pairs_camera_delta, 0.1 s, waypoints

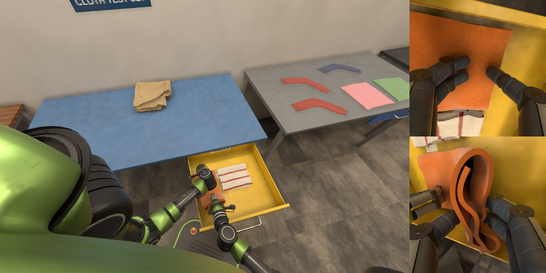R 46 353 826, -11 13 99, 21 97 -11, 2, tips 0 -16 144, 12 4 146, -12 2 147. L -19 257 975, -6 47 88, -31 -85 43, 20, tips 0 19 145, 12 -18 147, -12 -18 147. Base. Head 20 55. Camera 1633, 0 -57 -82

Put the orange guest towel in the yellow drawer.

R: position x=+0 y=+0 z=+0 rotation rx=-0.9 ry=+0.1 rz=+0.0 grip=-2 thumb thumb_x=+0 thumb_y=+30 thumb_z=-17 index index_x=+0 index_y=-23 index_z=-13 middle middle_x=+0 middle_y=-24 middle_z=-15 | L: position x=+0 y=+3 z=+4 rotation rx=+0.0 ry=+0.1 rz=+0.0 grip=-1 thumb thumb_x=+0 thumb_y=+0 thumb_z=+0 index index_x=+0 index_y=+0 index_z=+0 middle middle_x=+0 middle_y=+0 middle_z=+0 | base forward=+0 left=+0 turn_left=+0.0 | head pan=-0.3 tilt=+0.3
